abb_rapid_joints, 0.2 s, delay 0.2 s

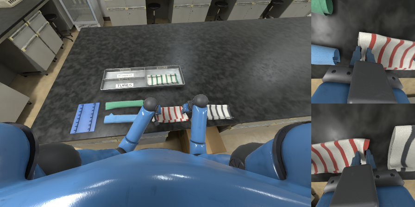R joints 5 -3 125 8 -111 -6, 426 -214 796, 18 12 -98, 10 -99 -10, 19. L joints -34 2 118 -2 -109 37, 409 6 796, 20 -8 -98, 6 -99 10, 20. Torso joints 580. Base. Head 0 60. Camera 96 0 1489, 50 0 -87, 0 -100 0
T_ROB_R: MoveAbsJ [4.6,-3.2,124.7,8.2,-111.4,-6.3], vmax, fine, tool0;
T_ROB_R: g_MoveTo 19.3;
T_ROB_L: MoveAbsJ [-33.8,2.5,118.4,-2.4,-108.7,36.9], vmax, fine, tool0;
T_ROB_L: g_MoveTo 19.6;
Set_torso [579.9];
Set_base [0.0,0.0,0.0];
Set_head [0.0,59.9];

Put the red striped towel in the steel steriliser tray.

T_ROB_R: MoveAbsJ [4.6,-3.3,124.5,9.4,-111.1,-5.9], vmax, fine, tool0;
T_ROB_R: g_MoveTo 12.2;
T_ROB_L: MoveAbsJ [-33.5,2.4,118.3,-1.1,-107.7,37.5], vmax, fine, tool0;
T_ROB_L: g_MoveTo 11.1;
